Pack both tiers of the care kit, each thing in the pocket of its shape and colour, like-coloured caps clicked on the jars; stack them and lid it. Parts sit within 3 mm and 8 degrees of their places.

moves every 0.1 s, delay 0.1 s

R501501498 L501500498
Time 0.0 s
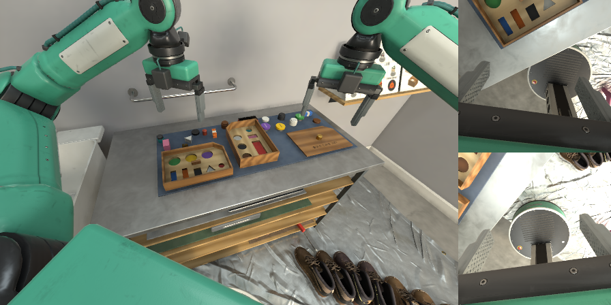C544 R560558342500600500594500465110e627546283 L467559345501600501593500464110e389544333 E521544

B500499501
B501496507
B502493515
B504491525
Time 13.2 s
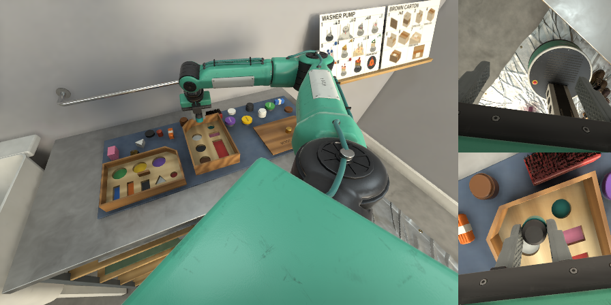C550 R468616397496596527599500514030e560558375 L369555233500600501565500576110e356544150 E450550

R521506505500504500500
R509505503500502499500
hold
hold
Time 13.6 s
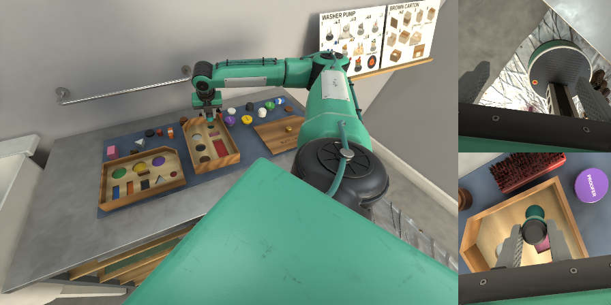C550 R474617398498596527599500510030e565559373 L369555234500600501565500576110e356544150 E450550

hold
hold
hold
hold
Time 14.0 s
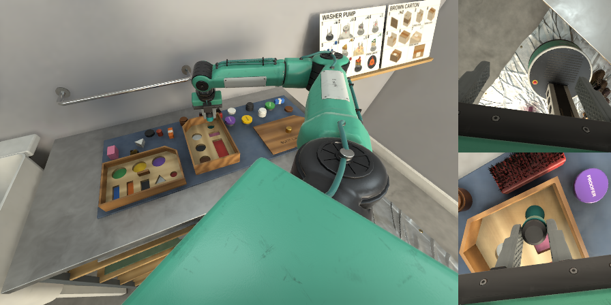C550 R474617398498596527599500510030e565559373 L369555234500600501565500576110e356544150 E450550

R500500499
hold
hold
hold
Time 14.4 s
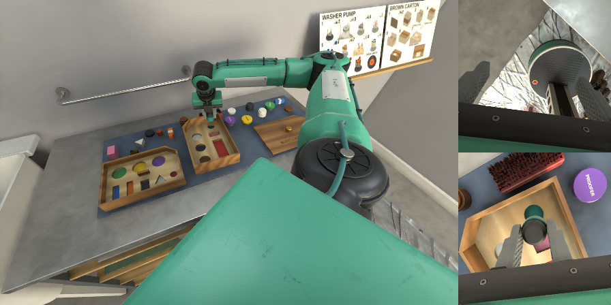C550 R474617398498596527599500510030e565558373 L369555234500600501565500576110e356544150 E450550

R497506502
R496511504
R497517504
R498520504
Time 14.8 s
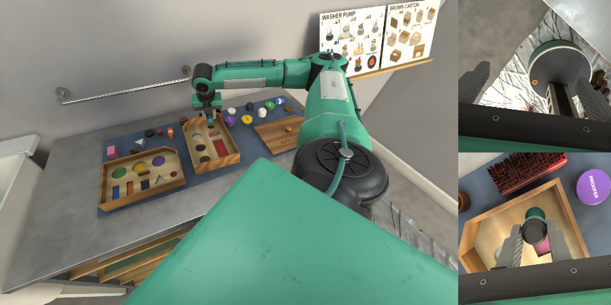C550 R473621400498596527599499510030e564560373 L369555234500600501565500576110e356544150 E450550

R498518504
R498513503
R499508501
hold
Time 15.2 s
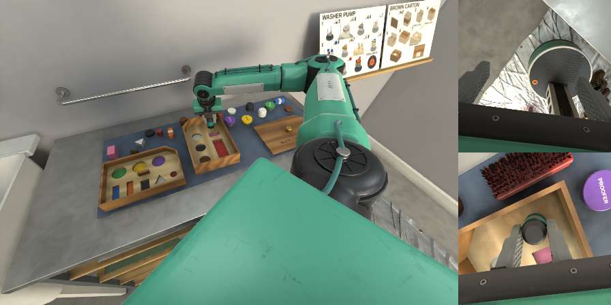C550 R473626401498596527599500510030e563561373 L369555233500600501565500576110e356544150 E450550

hold
hold
R498502500
R497503500
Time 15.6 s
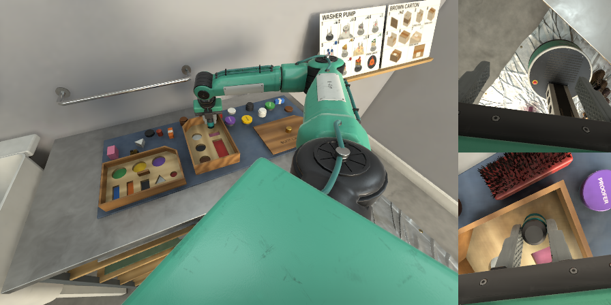C550 R473627401498596527599500510030e563561373 L369555234500600501565500576110e356544150 E450550

R498505500
R498506500
R499507500
R499508500
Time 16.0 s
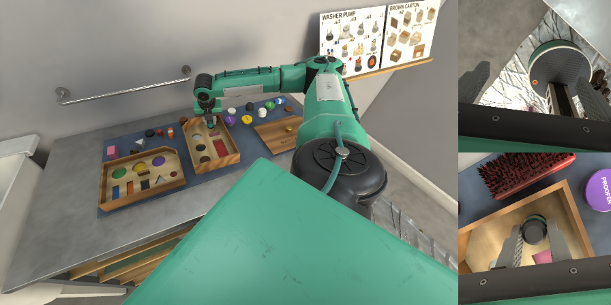C550 R473629401498596527599500510030e563562373 L369555234500600501565500576110e356544150 E450550

R499509501
R499508500
R499505500
hold
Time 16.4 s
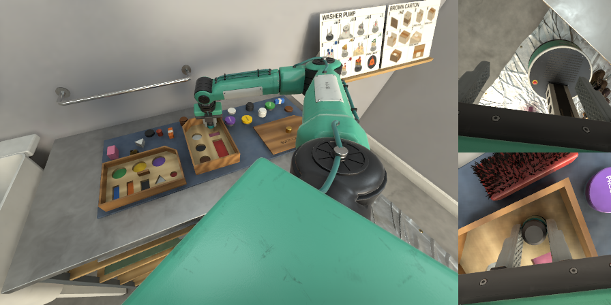C550 R473631401498596527599500510030e563562373 L369555233500600501565500576110e356544150 E450550

hold
R498501500500500500518
hold
hold
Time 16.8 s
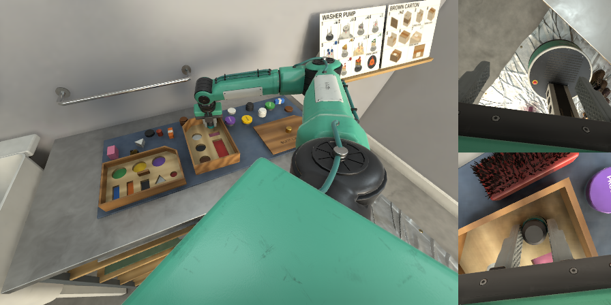C550 R473631401497596527599500510048e563562373 L369555233500600501565500576110e356544150 E450550

hold
R499500500
R499495499
R499486497
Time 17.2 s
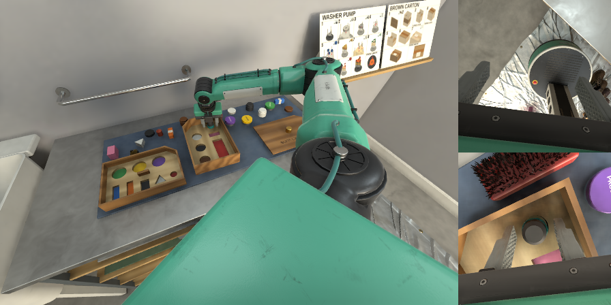C550 R473630401497596527599500510048e563562373 L369555233500600501565500576110e356544150 E450550

R500473495
R502464496499501500500
R513470507497505500500
R526484519496508499500
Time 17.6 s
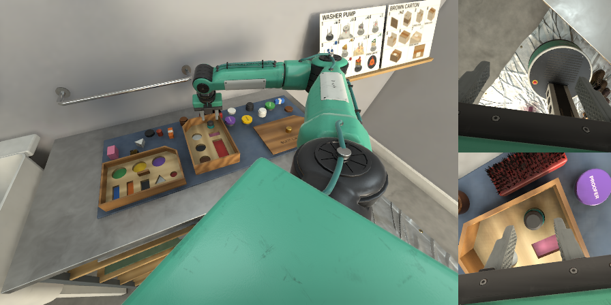C550 R476617401498597525600500507048e566559372 L369555234500600501565500576110e356544150 E450550

R534494527495510499500
R536500530494511500500
R537501531494511500500
R536501531494510500500
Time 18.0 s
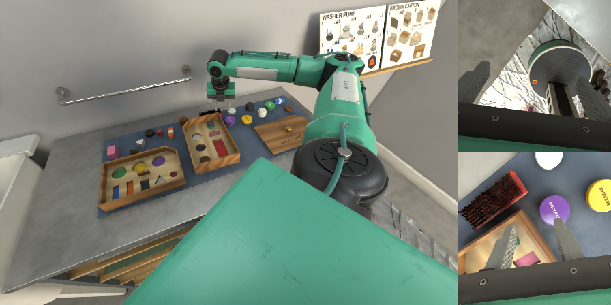C550 R491615413501599517600500491048e574558369 L369555234500600501565500576110e356544150 E450550

R536502531494510501500
R536502531495511501500e516495492
R536501531495511501500e512495495
R535501530495511501500e509497496
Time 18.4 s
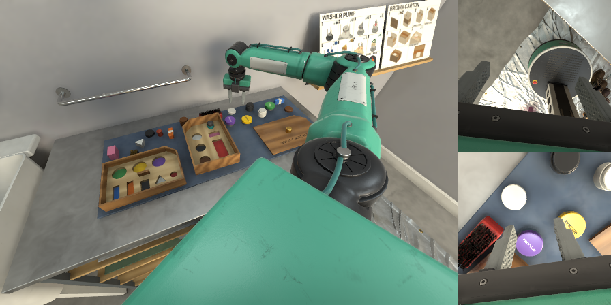C550 R508616427502600508597500476048e579557367 L369556234500600501565500576110e356544150 E450550

R534502529495511501500
R531503527495510501500
R521507519497506501500
R510509510499503501500
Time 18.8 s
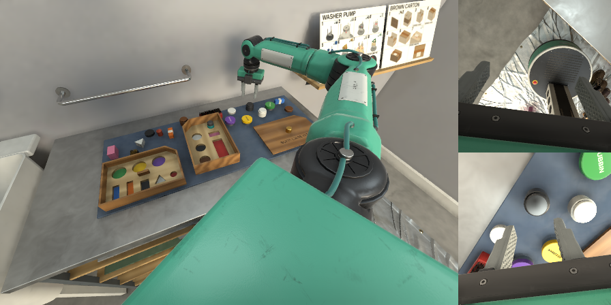C550 R521617438500600500593500463048e578557367 L369555233500600501565500576110e356544150 E450550

R503507504
R500503501500501499500
hold
hold
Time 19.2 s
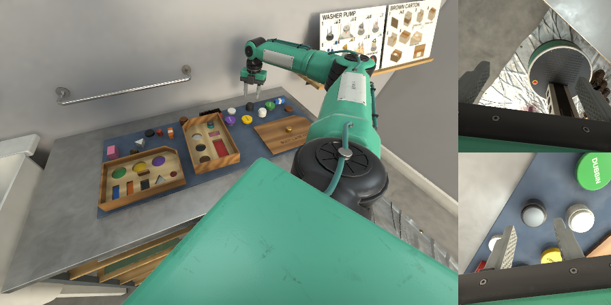C550 R522618439500600500592500461048e578557367 L369555233500600501565500576110e356544150 E450550

hold
hold
R500501499
hold
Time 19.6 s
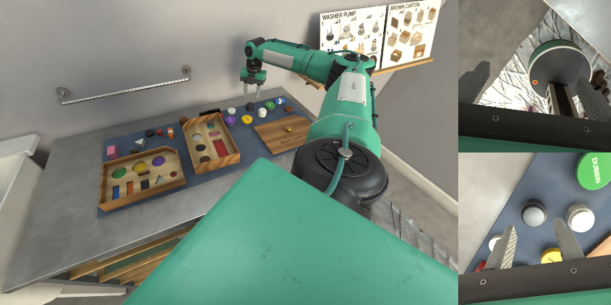C550 R522618439500600500592500461048e578557367 L369555233500600501565500576110e356544150 E450550

hold
hold
R498504499500500500510
R497509499
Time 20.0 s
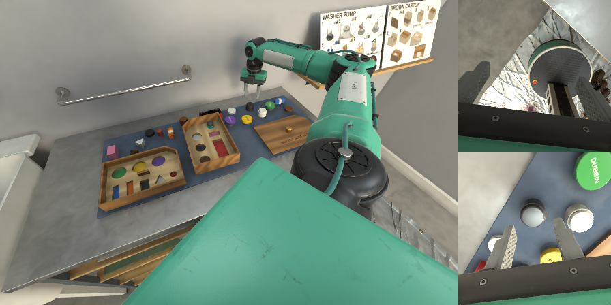C550 R522619439500600500592500461054e578557367 L369555233500600501565500576110e356544150 E450550

R497517499
R496524500
R497526500
R498523500
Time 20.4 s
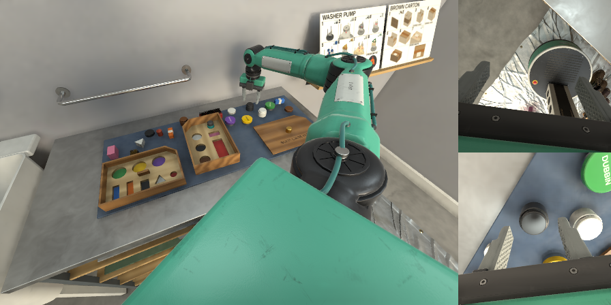C550 R521628439500600500592500461058e577559367 L369555233500600501565500576110e356544150 E450550

R499517499
R499511499
R499506500
hold
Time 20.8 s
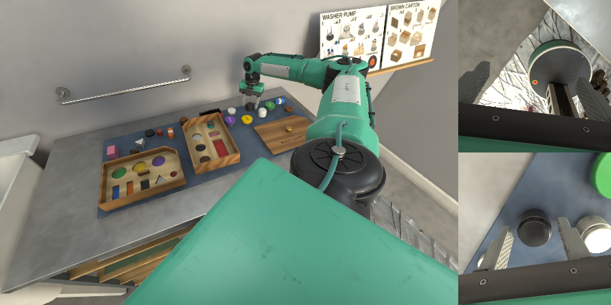C550 R521633439500600500592500461058e576560367 L369555233500600501565500576110e356544150 E450550

hold
R499501500500501500471
hold
hold
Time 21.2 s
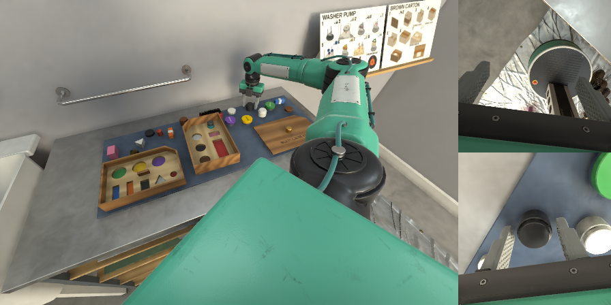C550 R521633439500600500592500460041e576560367 L369555233500600501565500576110e356544150 E450550

hold
R498499499
R498493499
R498484499
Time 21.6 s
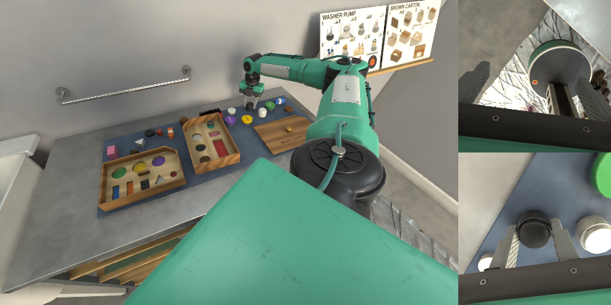C550 R521632439500600500592500460040e577560367 L369555233500600501565500576110e356544150 E450550

R494471494
R487463486
R479467476
R472478467
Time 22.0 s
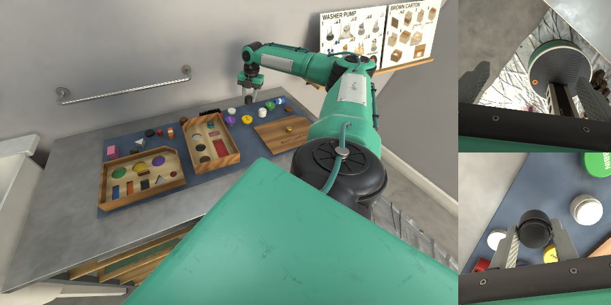C550 R517618433500600500592500460040e579558366 L369555233500600501565500576110e356544150 E450550

R468489462
R466497460
R465501459499501500500e504497499
R465502459e501497500
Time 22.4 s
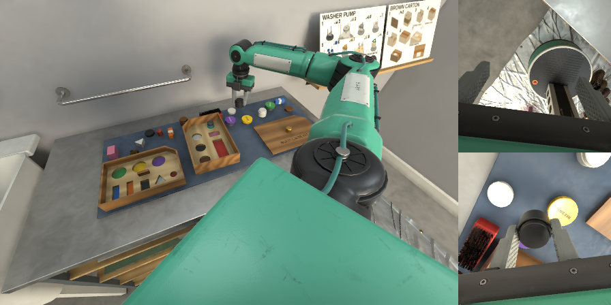C550 R503615416500600500592500460040e580557366 L369555233500600501565500576110e356544150 E450550

R465501459e499499501
R466501459e497500502
R466501459e495499503
R466502459
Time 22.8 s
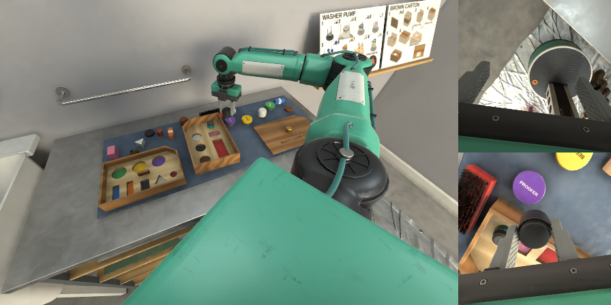C550 R489615397500600500591500459040e575557368 L369555233500600501565500576110e356544150 E450550

R465502459500501501500
R466501459
R466503460
R467507461499500500500e482501507
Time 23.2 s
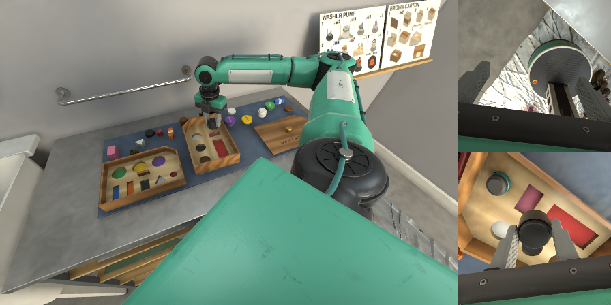C550 R475615379499600501591501458040e565559373 L369555234500600501565500576110e356544150 E450550

R470517465e483503506
R476525471e485506504
R486526483e494506502
R493520493 Le499497506
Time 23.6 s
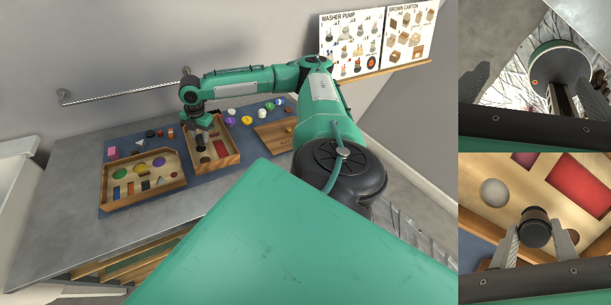C550 R465624367500600500591500458040e555561376 L369555234500600501565500576110e356544150 E450550

R498511498
R499504500
hold
hold
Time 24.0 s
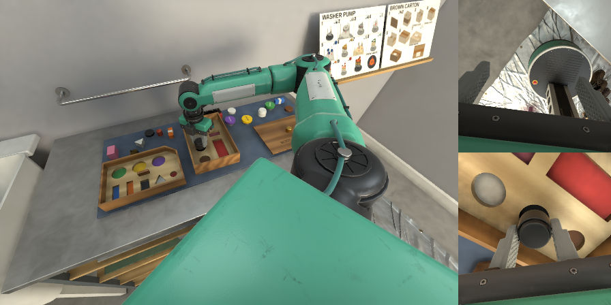C550 R465626367499600500591500458040e555561376 L369555234500600501565500576110e356543150 E450550

hold
hold
hold
hold
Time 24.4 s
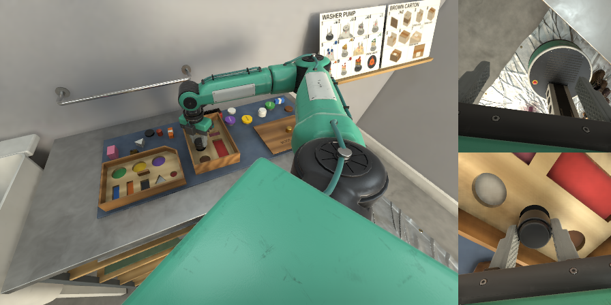C550 R465626367499600500591500458040e555561376 L369555234500600501565500576110e356543150 E450550

R498501500
R497501501
R497501501
hold
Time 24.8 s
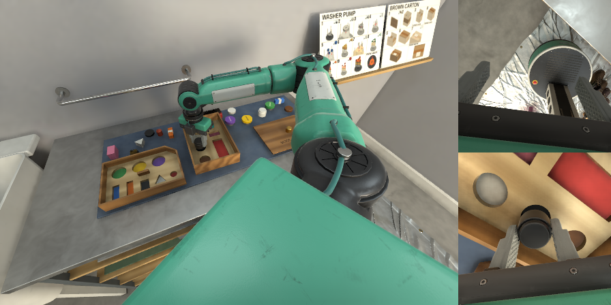C550 R465626367499600500591500458040e554561376 L369555234500600501565500576110e356543150 E450550

hold
R500503500
R501504500
R500505500
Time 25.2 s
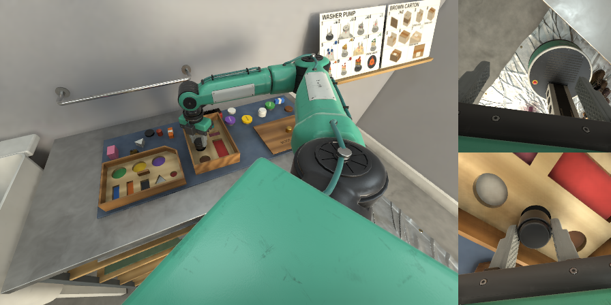C550 R465627367499600500591500458040e555561376 L369555234500600501565500576110e356543150 E450550

R499506500
R498508500
R499508500
R499509500
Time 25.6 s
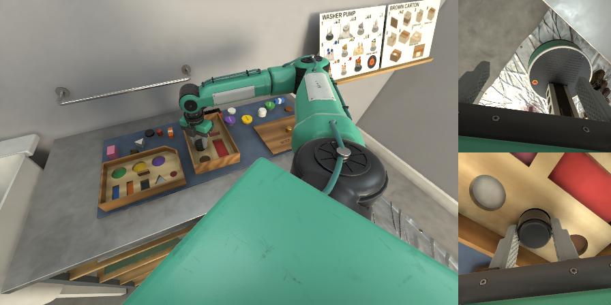C550 R465630367499600500591500458040e555562376 L369555234500600501565500576110e356543150 E450550

R499508500
R498505500
hold
hold
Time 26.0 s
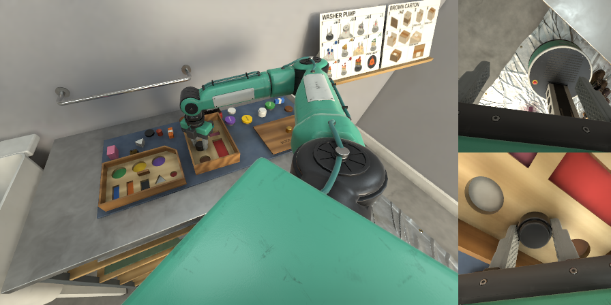C550 R465631367500600500591500458040e554563376 L369555234500600501565500576110e356543150 E450550

R499501500
R499502500500500500514
R499502500500500500513
hold
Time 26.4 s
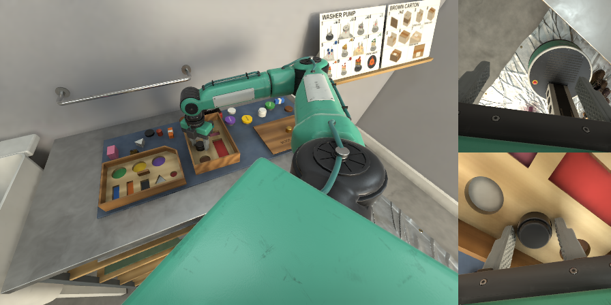C550 R465632367499600500591501458054e555563376 L369555234500600501565500576110e356543150 E450550

hold
R498499500
R498492500
R499484500
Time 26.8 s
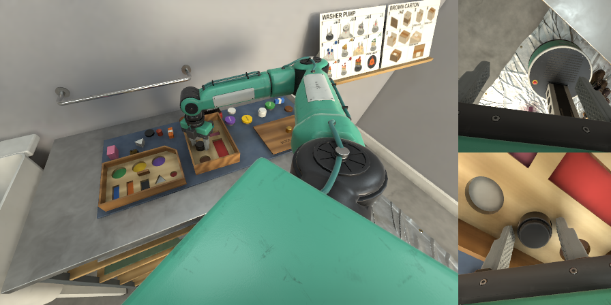C550 R465630367499600500591501458053e555563376 L369555234500600501565500576110e356543150 E450550

R504473504
R511467510
R523478521
R534493530500500499500
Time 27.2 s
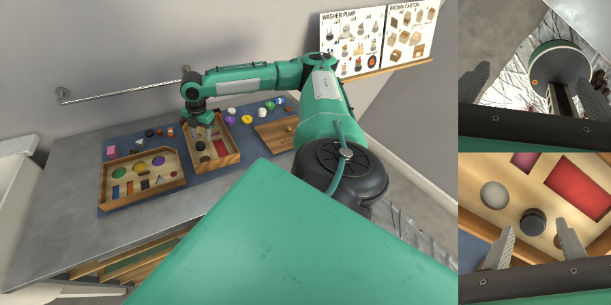C550 R471618372499600500591501459053e562559374 L369555234500600501565500576110e356543150 E450550

R539500535
R539502535
R539502535
R539501535
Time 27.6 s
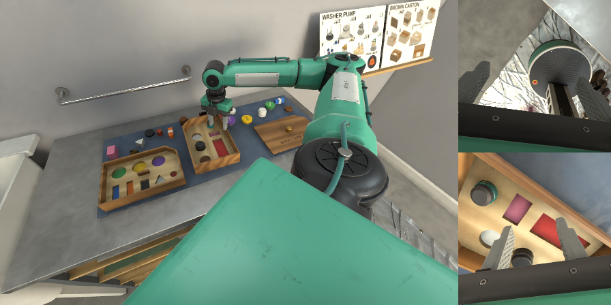C550 R488618388499600500591500459053e577558368 L369555234500600501565500576110e356543150 E450550

R539501535500499499500
R538501535
R539501535
R539501534501500500500
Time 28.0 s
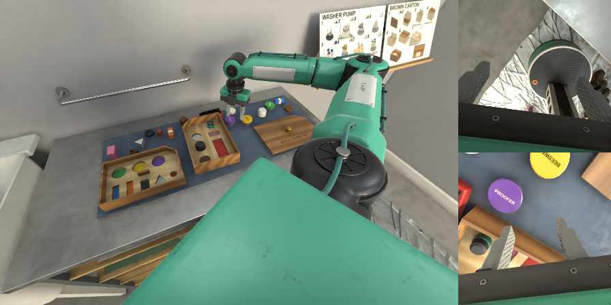C550 R506618403500600499591500459053e586557362 L369555234500600501565500576110e356544150 E450550

R539501534
R538501535
R538501535500499499500
R538501535
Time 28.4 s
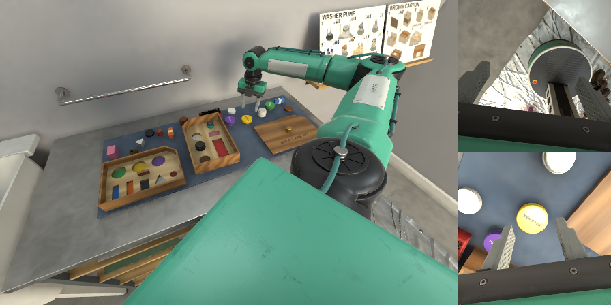C550 R523618419500600499592500460053e591556358 L369555234500600501565500576110e356544150 E450550

R539501534
R539501534
R538501534501500499500
R535501532
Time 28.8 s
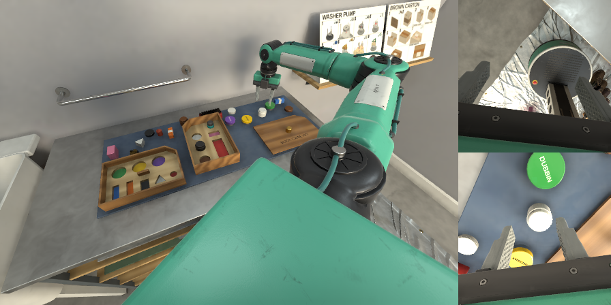C550 R540619434500600499592500461053e592555358 L369555233500600501565500576110e356544150 E450550

R526500524
R516500515
R507501507
R501501502
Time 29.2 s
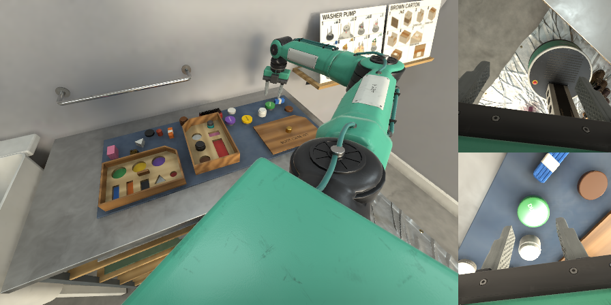C550 R549619441500600500592500460053e590556359 L369555233500600501565500576110e356544149 E450550

hold
hold
hold
hold
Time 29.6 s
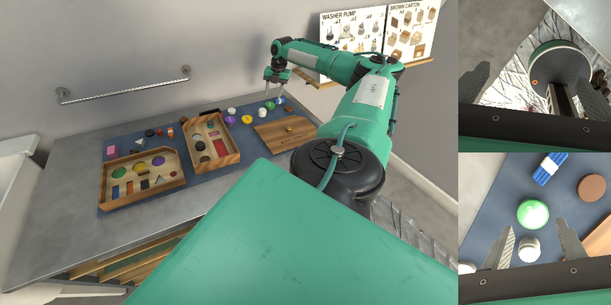C550 R549619441500600500592500460053e590556359 L369555233500600501565500576110e356544149 E450550

hold
R499500499
R500500498
hold
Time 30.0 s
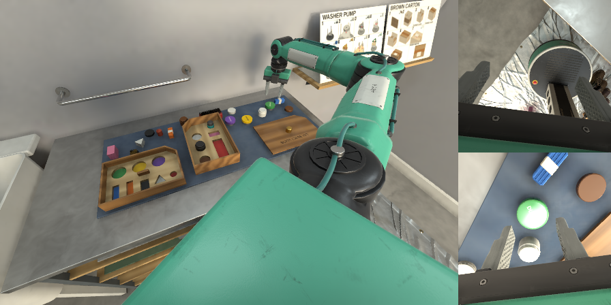C550 R549618441500600500592500460053e591556359 L369555233500600501565500576110e356544149 E450550

hold
hold
R497505500500499500515
R497509500
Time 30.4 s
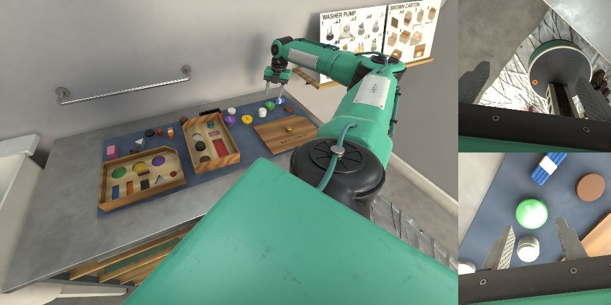C550 R549619441500600500592500461057e591556359 L369555233500600501565500576110e356544150 E450550

R496512500
R496513500
R496514500
R497515500
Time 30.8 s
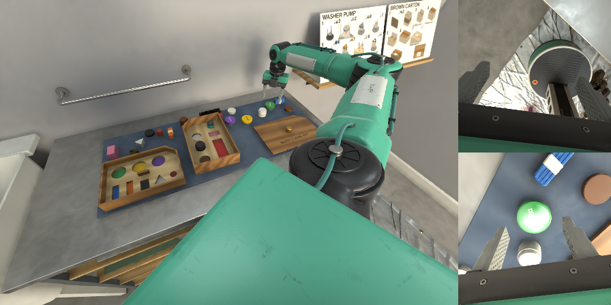C550 R548624441500600500592500461068e590556359 L369555233500600501565500576110e356544149 E450550

R498517500
R499518500
R499517500
R499513500
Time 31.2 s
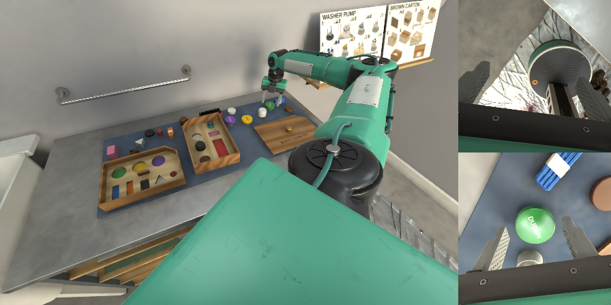C550 R548632441500600500592500461068e588557360 L369555233500600501565500576110e356544149 E450550

hold
R499502499
hold
hold
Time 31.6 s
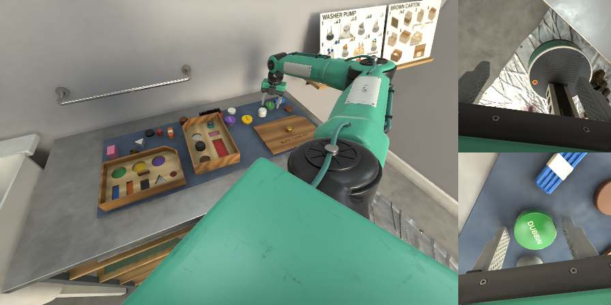C550 R548633441500600500592500461068e588558360 L369555233500600501565500576110e356544149 E450550

R498501500500500500471
hold
hold
hold
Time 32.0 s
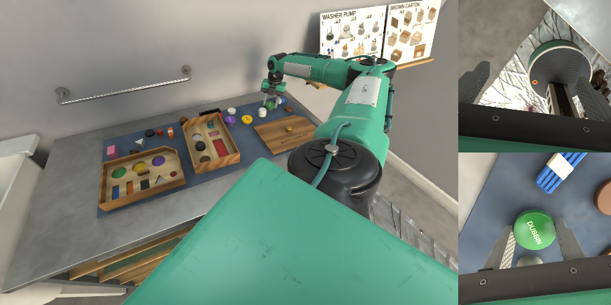C550 R548633441500600500592500461050e588558360 L369555233500600501565500576110e356544149 E450550

R499499500
R499493499
R497484498
R491471495
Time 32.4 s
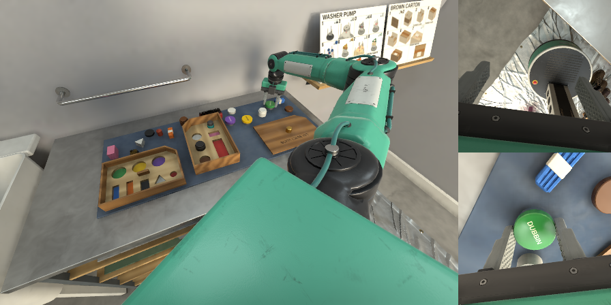C550 R548630441500600500592500461050e589557360 L369555233500600501565500576110e356544149 E450550

R484462491
R474466483
R464477477
R458490473499500500500
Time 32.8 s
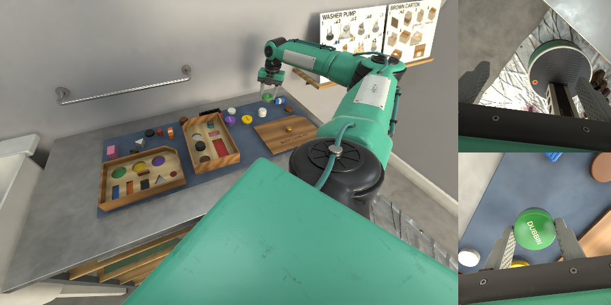C550 R537616434500600501592500461050e591556359 L369555233500600501565500576110e356544150 E450550

R455497471
R455501471
R456501471
R456501470
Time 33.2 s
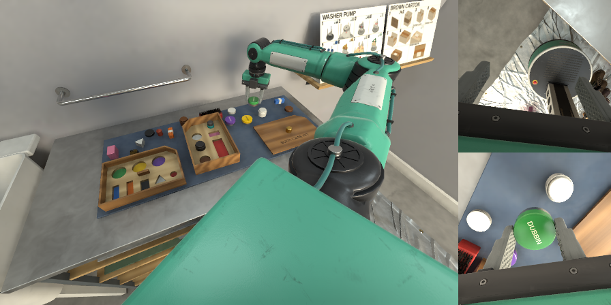C550 R519615421500600500592500461050e588557361 L369555233500600501565500576110e356544150 E450550

R455501470
R455501471
R455501471e487502509
R455501471e486500509
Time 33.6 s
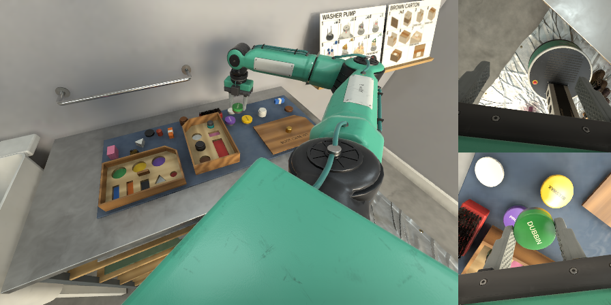C550 R500615408500600500592500461050e580559365 L369555233500600501565500576110e356544150 E450550

R455501471
R456501471
R456501471
R455501470
